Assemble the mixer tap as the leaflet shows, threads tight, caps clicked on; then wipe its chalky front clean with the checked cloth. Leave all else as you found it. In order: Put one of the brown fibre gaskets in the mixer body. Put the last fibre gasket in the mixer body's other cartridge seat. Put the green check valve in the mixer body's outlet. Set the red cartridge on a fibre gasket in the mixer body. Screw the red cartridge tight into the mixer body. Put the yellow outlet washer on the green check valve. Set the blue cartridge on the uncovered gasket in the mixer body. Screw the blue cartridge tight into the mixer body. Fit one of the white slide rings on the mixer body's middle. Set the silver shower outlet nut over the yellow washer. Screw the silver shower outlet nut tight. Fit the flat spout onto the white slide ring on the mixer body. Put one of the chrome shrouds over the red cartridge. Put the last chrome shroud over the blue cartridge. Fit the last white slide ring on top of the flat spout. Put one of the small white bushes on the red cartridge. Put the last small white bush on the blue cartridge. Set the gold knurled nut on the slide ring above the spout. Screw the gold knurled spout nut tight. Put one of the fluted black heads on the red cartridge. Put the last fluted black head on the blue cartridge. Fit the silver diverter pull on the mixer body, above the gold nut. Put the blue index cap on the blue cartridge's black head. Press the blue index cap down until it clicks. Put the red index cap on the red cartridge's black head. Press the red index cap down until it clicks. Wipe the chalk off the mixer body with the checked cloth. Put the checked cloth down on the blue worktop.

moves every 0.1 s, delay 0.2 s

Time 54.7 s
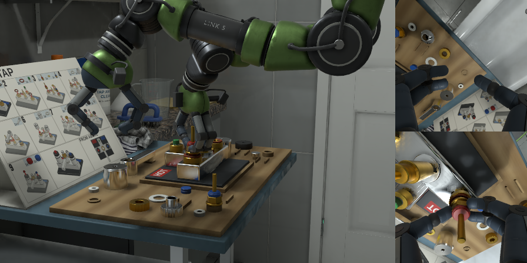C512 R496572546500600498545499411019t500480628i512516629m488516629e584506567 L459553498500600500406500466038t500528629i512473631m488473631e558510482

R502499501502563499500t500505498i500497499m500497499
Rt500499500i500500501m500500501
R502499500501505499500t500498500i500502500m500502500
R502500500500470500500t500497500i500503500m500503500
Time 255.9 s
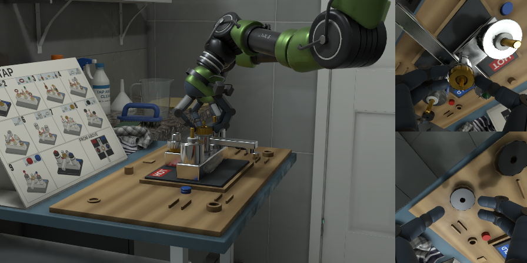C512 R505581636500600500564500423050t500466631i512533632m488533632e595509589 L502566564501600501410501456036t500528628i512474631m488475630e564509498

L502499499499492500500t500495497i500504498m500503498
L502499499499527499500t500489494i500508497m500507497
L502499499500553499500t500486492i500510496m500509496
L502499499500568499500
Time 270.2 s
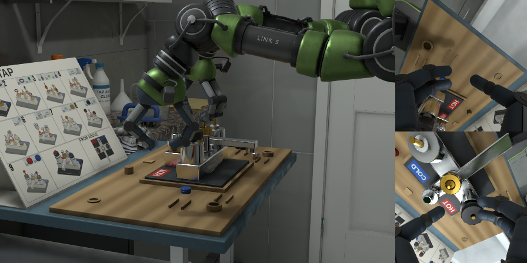C512 R500556558500600501565500424049t500466631i512533632m488533632e592509573 L483563506501600499401501488026t500522629i512478631m488479630e580512475

R527513561500497500500 L516534540500523500500
R526516561500497500500 L515530537501521500500
R526519560500497500500 L513526532501518500500
R526521559500497501500 L510520525501514500500
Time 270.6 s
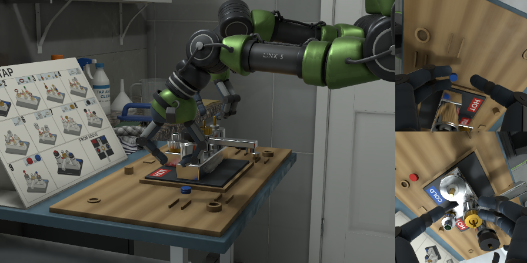C512 R508559578501600500568500427049t500466631i512533632m488533632e605511579 L488574519500600499401500514026t500522629i512478631m488479630e580512475

R526523558501497501500 L508514517501510500500
R525525558501497501500 L505508510501506500500
R525526557501497500500
R525526557501497500500
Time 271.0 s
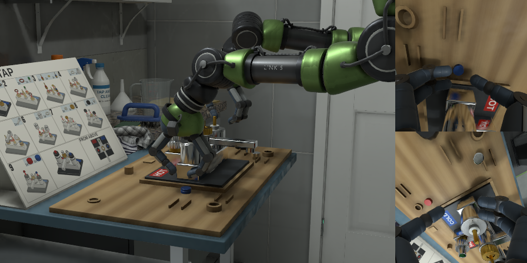C512 R516566597500600500570499429049t500466631i512533632m488533632e615512581 L491581528500600500405500531026t500522629i512478631m488479630e579512475

R524526556501497501500
R523524551
R520520544500498501500
R516515533
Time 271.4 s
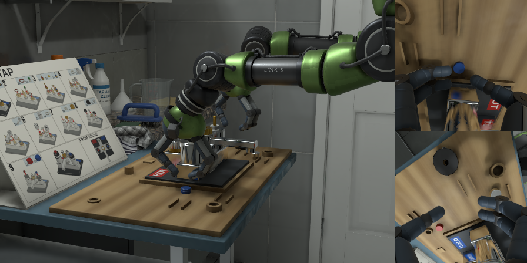C512 R524574615501600500573499432049t500466631i512533632m488533632e619512579 L492582530500600500406500534026t500522629i512478631m488479630e579512475

R511510524
R507506514501499500500
hold
hold
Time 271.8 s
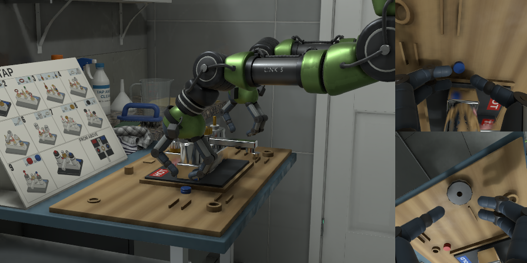C512 R529580628500600499574500433049t500466631i512533632m488533632e619512578 L492582530500600500406500534026t500522629i512478631m488479630e579512475

hold
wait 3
R500499499
R500499498 L500500499
hold
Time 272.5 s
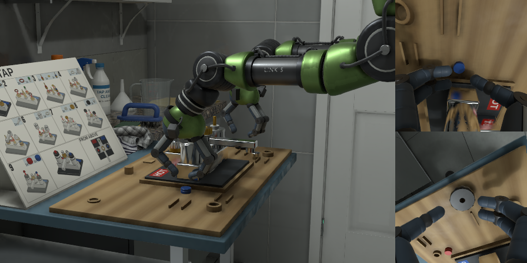C512 R530581630500600500575500433049t500466631i512533632m488533632e619512578 L492582530500600500406500534026t500522629i512478631m488479630e579512475

hold
hold
hold
R501508500
R502517500
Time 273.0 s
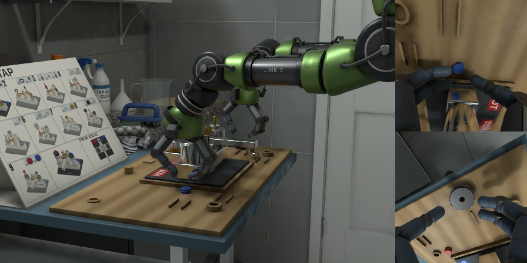C512 R530581629500600500575500433049t500466631i512533632m488533632e619512578 L492582530500600500406500534026t500522629i512478631m488479630e579512476

R502522500
R501522500t500504499i500496499m500496499
R500516500t500511499i500488499m500488499
R500511500t500501500i500499500m500499500
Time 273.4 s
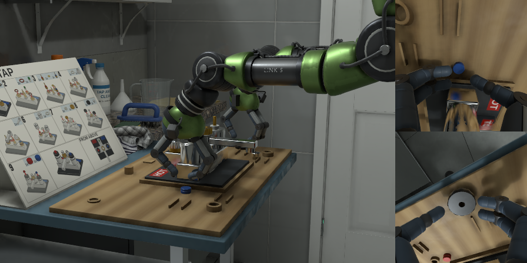C512 R530586629500600500575500433049t500466631i512532632m488533632e618512579 L492582530500600500406500534026t500522629i512478631m488479630e579512476

Rt500503498i500498498m500498498 L501499499
Rt500504497i500497498m500498498
Rm500497498
R501498500t500506498i500495499m500496499
